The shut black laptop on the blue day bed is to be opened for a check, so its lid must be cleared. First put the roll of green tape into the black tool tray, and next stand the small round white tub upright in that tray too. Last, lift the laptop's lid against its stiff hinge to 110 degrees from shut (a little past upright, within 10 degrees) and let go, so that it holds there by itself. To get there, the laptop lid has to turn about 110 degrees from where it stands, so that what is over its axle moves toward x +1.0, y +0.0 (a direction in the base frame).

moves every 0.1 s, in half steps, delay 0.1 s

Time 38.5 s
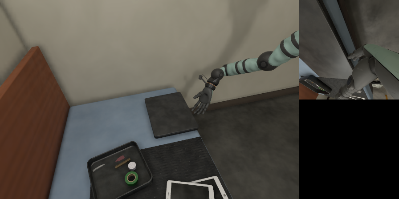C540 R554689452428503431503600502096t515488623i525601626m505606625r484607621l460602603e641622451

R492502498
Ri501505498
Ri501506498
Ri501507498
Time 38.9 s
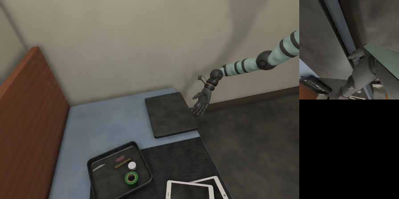C540 R552690451428504431503600502096t515488623i525601626m505606625r484607621l460602603e639621451

Ri501507498
Ri501505498
hold
Ri500502499
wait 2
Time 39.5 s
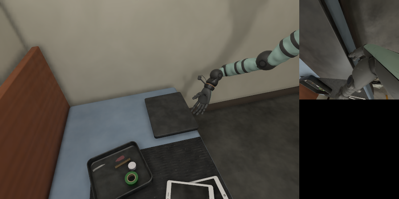C540 R552690451428504431503600502096t515488623i526606624m505606625r484607621l460602603e639621451

Ri500502499
R497500499i500502499
hold
R497498499i500502499
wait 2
R495498499
R495496499
R495494499
